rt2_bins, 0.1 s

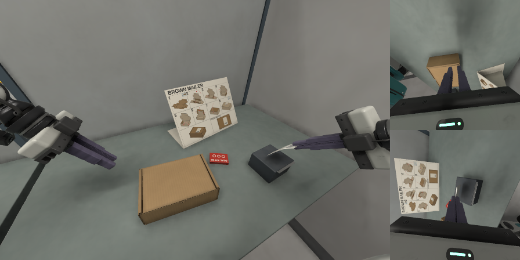R 355 -435 990, 68 13 -72, -71 -13 -69, 0. L 478 147 967, 2 -50 -87, 100 4 0, 16. Base. Camera 153 -25 1276, 77 -23 -59, -28 -96 0

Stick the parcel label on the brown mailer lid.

0 139 146 128 127 129 127 255 128 128 128 128 128 128 224 128 128 128
